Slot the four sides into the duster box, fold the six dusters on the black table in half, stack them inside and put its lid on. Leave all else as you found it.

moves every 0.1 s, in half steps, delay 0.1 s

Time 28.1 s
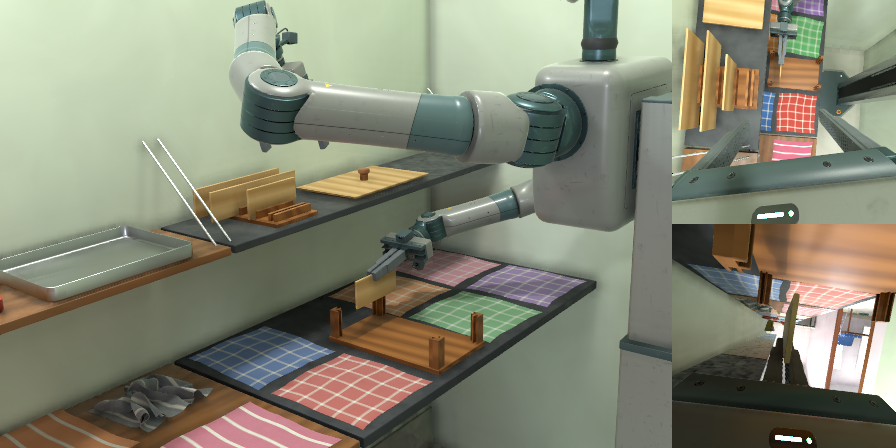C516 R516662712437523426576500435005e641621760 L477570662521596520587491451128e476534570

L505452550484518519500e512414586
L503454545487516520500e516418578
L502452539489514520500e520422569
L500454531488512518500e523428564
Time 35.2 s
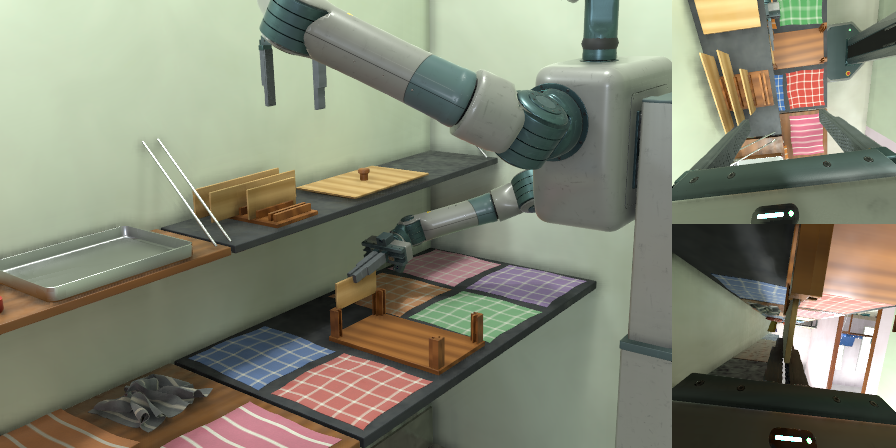C516 R504666722437522425577500436005e625622755 L477553675500600500578500437128e485506593

hold
hold
hold
hold
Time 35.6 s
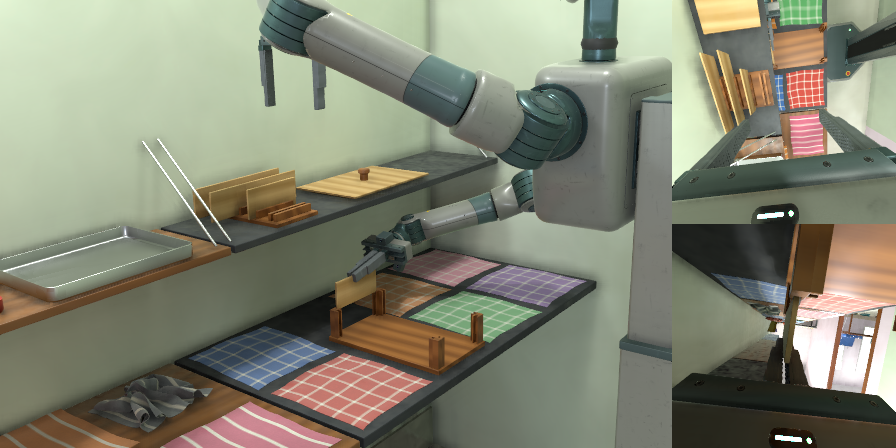C516 R504666722437522425577500436005e625621755 L477553675500600500578500437128e485505592

R501498498
R503500497
R503502497
R503504497
R501504498
R501504498
R501504498
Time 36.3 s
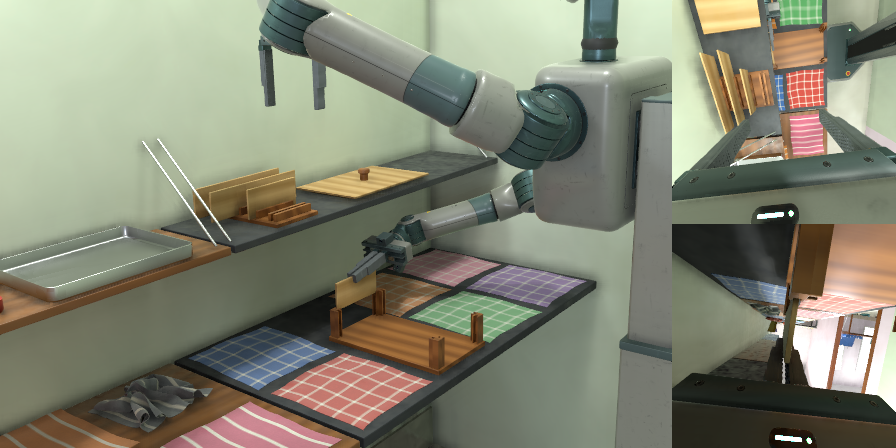C516 R504666722437522425577500436005e625622755 L477553675500600500578500437128e485506593

R501504498
R501504498
R501504498
R503504497
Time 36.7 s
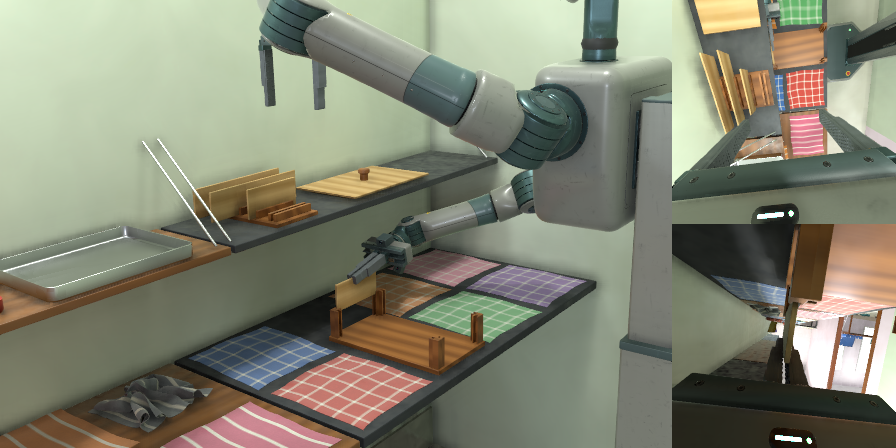C516 R504667722437522425577500436005e625622755 L477553675500600500578500437128e485506593

R503504497
R501504498
hold
R501502498
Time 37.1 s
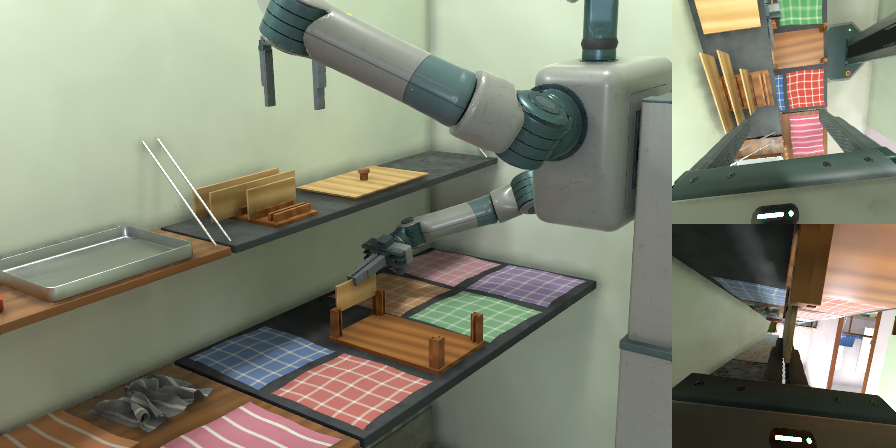C516 R504668722437522425577500436005e625623754 L477553675500600500578500437128e485506593

hold
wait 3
R501500498
R501504498
R501508498
